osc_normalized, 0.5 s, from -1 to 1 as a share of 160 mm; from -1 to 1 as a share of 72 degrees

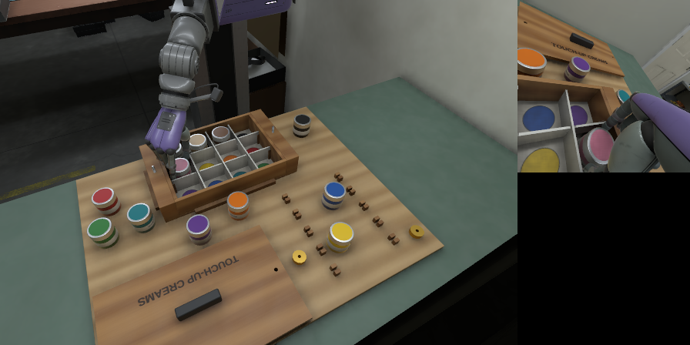R 551 -348 867, 0 0 -100, 70 -71 0, 27, tips 14 14 122, 15 80 123, 7 32 74, -8 28 68, -17 30 58. Base. Camera 1060 -397 1384, -59 30 -75, 45 89 0

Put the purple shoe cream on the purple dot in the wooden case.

[0.080, -0.008, 0.217, 0.000, 0.000, 0.000, 0.31, 0.006, -0.009, 0.000, 0.000, 0.011, 0.000, 0.000, 0.006, 0.023, 0.000, 0.010, 0.029, -0.002, 0.008, 0.033, 0.000, 0.000, 0.000]
